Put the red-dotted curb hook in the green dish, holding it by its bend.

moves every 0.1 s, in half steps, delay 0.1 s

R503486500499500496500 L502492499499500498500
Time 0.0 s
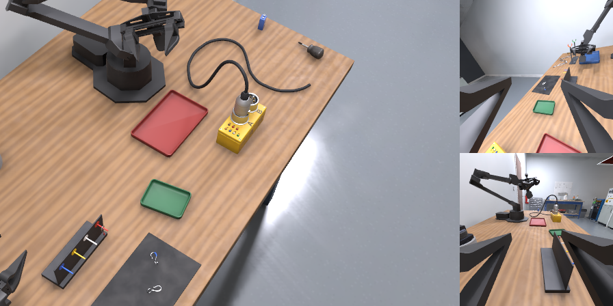C554 R428753367550508586587497450066 L489720470506508401407537497066

L500492493499504496500
L496494481500510493495
L488500459501524487500
L480508433502536482494
L472516405504550475500
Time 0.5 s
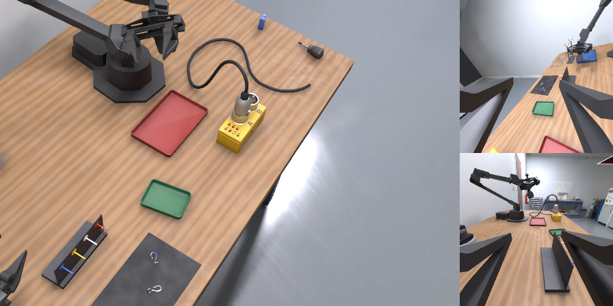C554 R428753367550509586587497450066 L487721465498509400409541506057

L465528378508562470494
L462540363509570464500
L460550354511576460494
L462556356509580461500
L465562361509582461494
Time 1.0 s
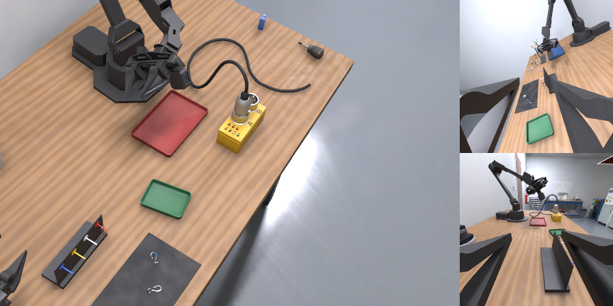C554 R428753367550509586587497451066 L480730444460520411430556544045

L471568366509582461500
L476570370508582460496
L484572374508584460500
L491574376508584460496
L499576381508584460500
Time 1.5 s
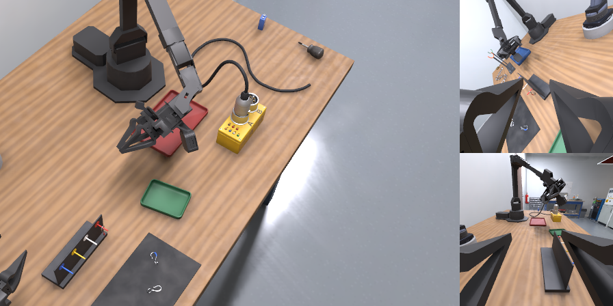C554 R428753367550509586587497451066 L475745418427542446480563575031

L504580384507584458500
L506578391508578460500
L507574399508572463500
L505562411505558469500
L503548424502542479500
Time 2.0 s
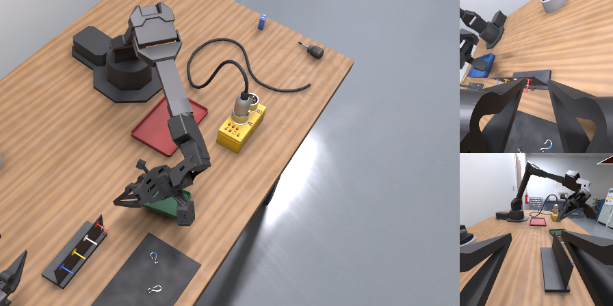C554 R428753367550509586587497451066 L477763397423563491537555575031

L498532442500524486500
L494516457497512492500
L491504470
L489496478
L490492485
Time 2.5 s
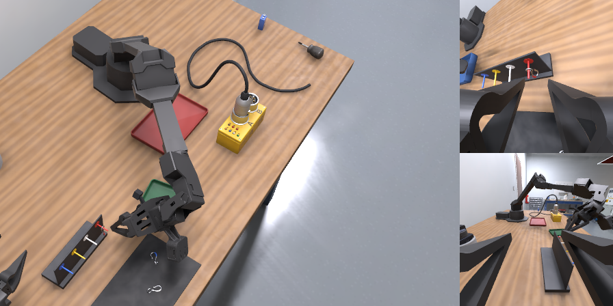C554 R428753367550509586587497451066 L477772388428569504551550570031

L492486489
hold
hold
L493482493
L489486495
L483494497497502500500
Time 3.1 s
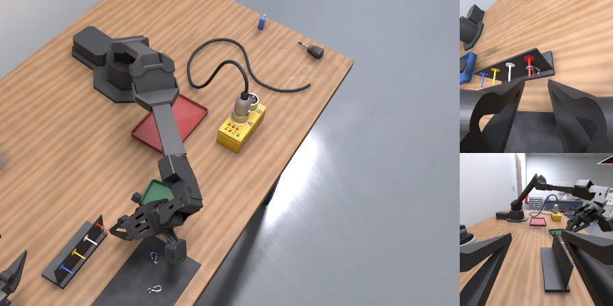C554 R428753367550509586587497451066 L476773387428569504551550570031

L474502498497504500500
L466506497
L461502493494506499500
L460494492492504499500
L464490494
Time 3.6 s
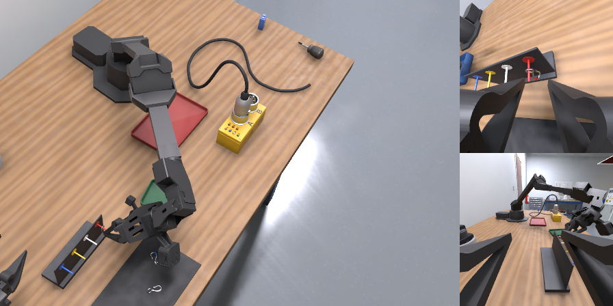C554 R428753367550509586587497451066 L472776387428569505552549570031

L472486495
L479478495
L485470493490502500500
hold
hold
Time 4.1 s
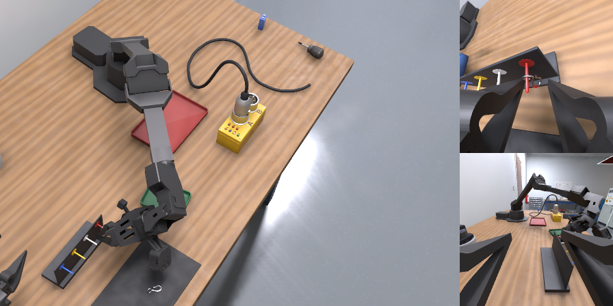C554 R428753367550509586587497451066 L468780387428569505552549570031

hold
L492464489493502500500
L490466483493502500493
L489470478
L487480478496500501487
L487484482496500501500
L490482485496500501484
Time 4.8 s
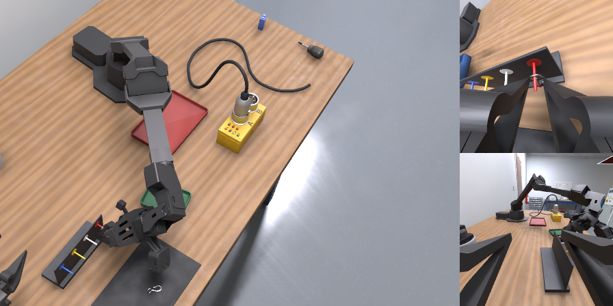C554 R428753367550509586587497451066 L468779385428569505552549569016

hold
hold
hold
hold
hold
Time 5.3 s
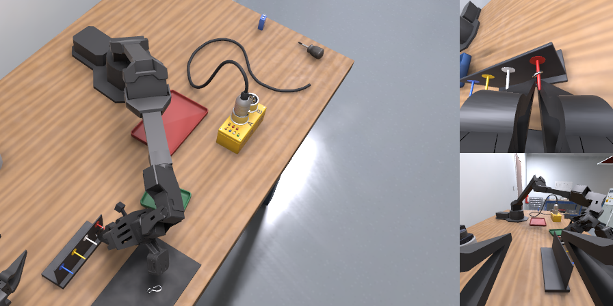C554 R428753367550509586587497451066 L468779385428569505552549570002

L503478490
L511478487
L520478483493496500500
L528478480490494500500
L534474476487492499500
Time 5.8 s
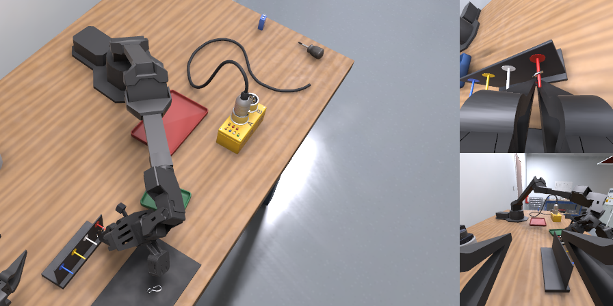C554 R428753367550509586587497451066 L468779384428569505552549569002

L536470475483490497500
L539466475478490493500
L542462476470490489500
L546450485459492480500
L550430494445494468500
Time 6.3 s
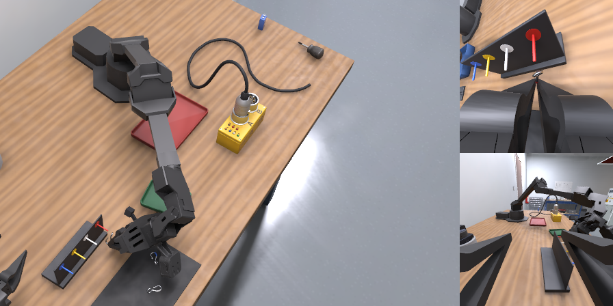C554 R428753367550509586587497451066 L474781381430571496550554568002

L557422511435498453500
L562424532430500442500
L567432553430506432500
L571440570432508425500
L577450585441512419500
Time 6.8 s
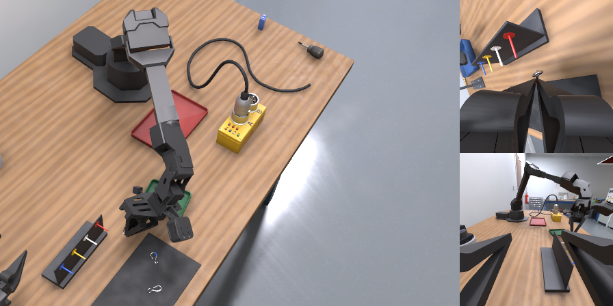C554 R428753367550509586587497451066 L484774386455582466570556543002

L580460595446514416500
L581472604454516415500
L581484607464514418500
L571496597476512429500
L559508581486510442500
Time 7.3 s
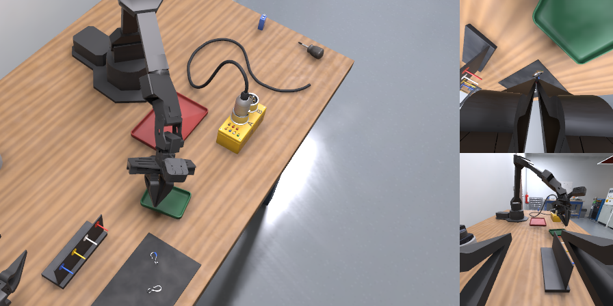C554 R428753367550509586587497451066 L498773405495583444596520520002

L543520558495508462500
L529526538499504478500
L520518518500502490500
L513508505499500496500
hold
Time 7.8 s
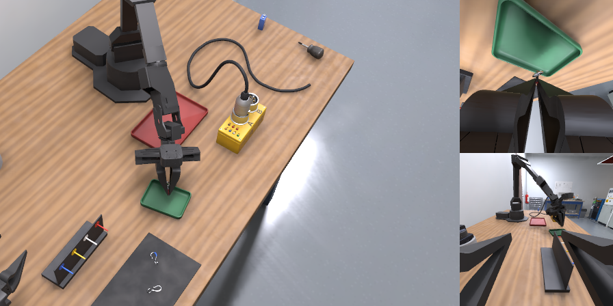C554 R428753367550509586587497451066 L504779415509582443599500515002

L508498497
hold
hold
L504498492499498498500
L500504490500498500500
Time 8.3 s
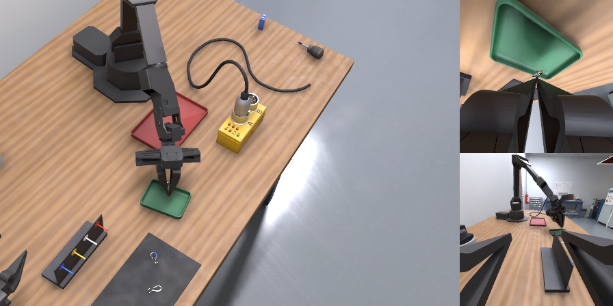C554 R428753367550509586587497451066 L504780415509582444599500515002

L500516486501498502500
L497522482501500502500
L494526485500500500500
L495522489499502498500
L496514491499502498500
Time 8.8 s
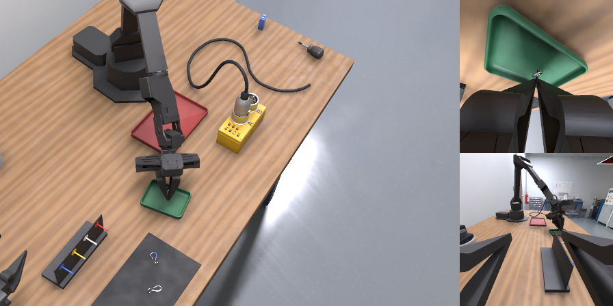C554 R428753367550509586587497451066 L504786415508584447599501516002

L497508495
hold
hold
hold
L498496497499502498518
hold
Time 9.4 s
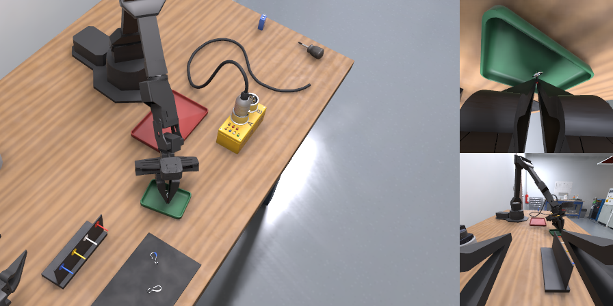C554 R428753367550509586587497451066 L504788415508584447599501516002

hold
hold
hold
hold
L499484491496502498500
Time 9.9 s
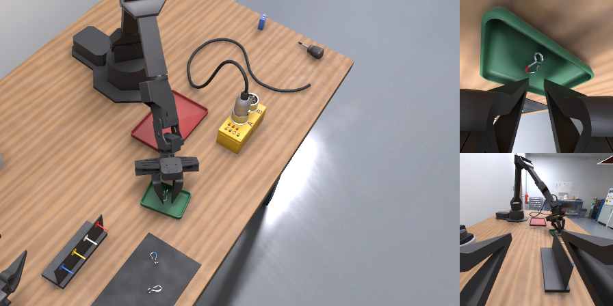C554 R428753367550509586587497451066 L504788415508584447599501516020

L502464486492502496500
L504442485491502494514
L509420489489500495500
L511398492489498495540
L510382500490498497533
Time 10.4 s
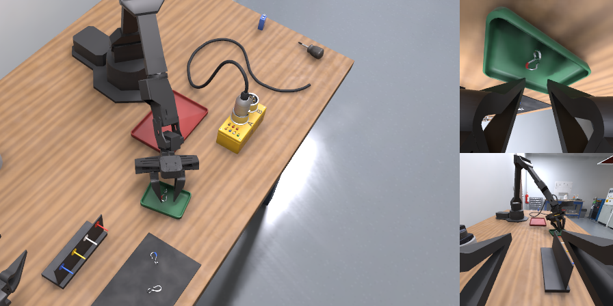C554 R428753367550509586587497451066 L504786415508584447599500516033

L511376509
L508376514
L508388514
L505408511
L506430505
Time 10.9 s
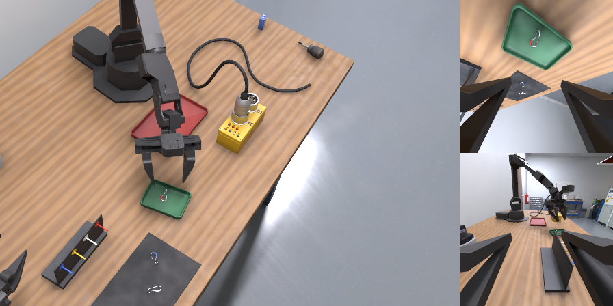C554 R428753367550509586587497451066 L504769418508584446599501516066

L507448500
L509458496492498496500
L510464493
hold
hold
